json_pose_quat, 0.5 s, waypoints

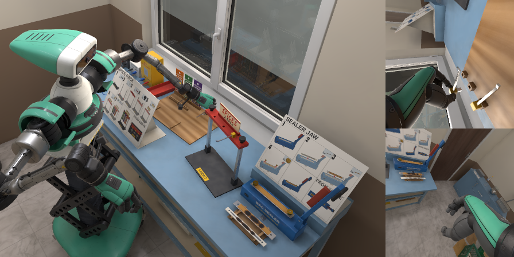R 436 -452 461, 0 0 -100, 100 1 0, 38, tips 15 21 124, 23 73 126, 6 73 125, -10 40 66, -21 39 59. L 545 566 87, 41 62 -67, -84 55 -1, 3, tips 15 -33 124, 16 -58 126, 6 -45 64, -10 -42 56, -22 -42 51. Base. Camera 740 -1002 1317, -14 73 -66, 97 23 4
{"right": {"position": [0.436, -0.452, 0.461], "rotation": [0.003, 0.702, 0.712, 0.000], "gripper": 0.038, "thumb": [0.015, 0.021, 0.124], "index": [0.023, 0.073, 0.126], "middle": [0.006, 0.073, 0.125], "ring": [-0.010, 0.040, 0.066], "little": [-0.021, 0.039, 0.059]}, "left": {"position": [0.545, 0.566, 0.087], "rotation": [0.360, -0.437, 0.802, 0.191], "gripper": 0.003, "thumb": [0.015, -0.033, 0.124], "index": [0.016, -0.058, 0.126], "middle": [0.006, -0.045, 0.064], "ring": [-0.010, -0.042, 0.056], "little": [-0.022, -0.042, 0.051]}, "base": [0.000, 0.000, 0.000]}

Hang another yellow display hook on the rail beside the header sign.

{"right": {"rotation": [0.001, 0.705, 0.709, 0.002], "thumb": [0.016, 0.020, 0.123], "middle": [0.006, 0.074, 0.125]}, "left": {"position": [0.535, 0.507, 0.136], "rotation": [0.358, -0.435, 0.805, 0.186], "gripper": 0.000, "thumb": [0.018, -0.057, 0.114], "index": [0.020, -0.033, 0.114], "middle": [0.006, -0.045, 0.063]}, "base": [0.000, 0.000, -0.001]}
